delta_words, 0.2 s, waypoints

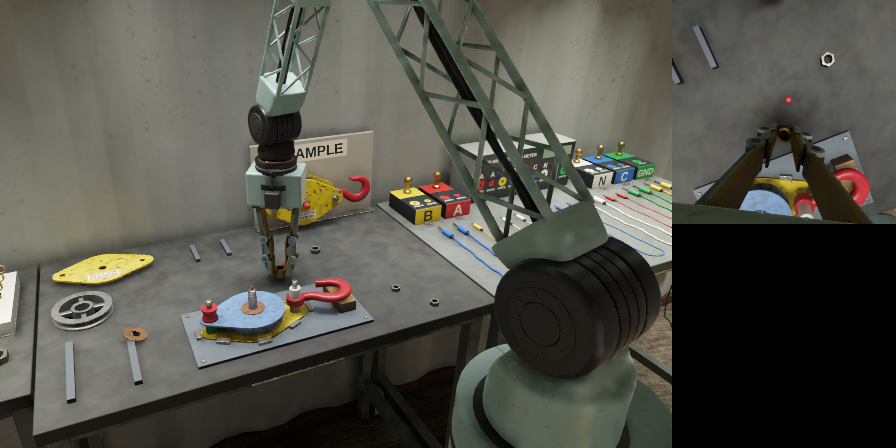R -123 647 1106, 0 100 1, 100 0 -9, 27. Camera 694, 0 44 90, 100 -1 0

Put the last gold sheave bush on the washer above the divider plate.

R left 3 up 47 near 12 tipaway 0 close 12
